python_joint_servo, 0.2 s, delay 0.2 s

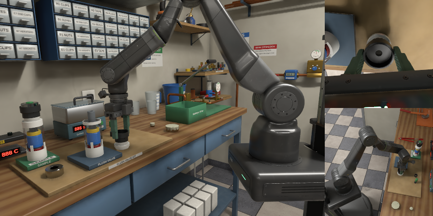R joints 6 44 82 0 54 -157, 576 -118 70, 0 0 -100, -48 -88 0, 57. Torso joints 499. Base. Camera 409 684 321, 1 -98 -19, -100 0 -3
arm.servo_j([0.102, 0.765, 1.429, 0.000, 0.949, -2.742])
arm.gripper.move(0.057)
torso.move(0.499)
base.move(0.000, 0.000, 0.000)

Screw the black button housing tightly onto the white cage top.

arm.servo_j([0.100, 0.778, 1.435, -0.003, 0.931, -1.878])
arm.gripper.move(0.046)
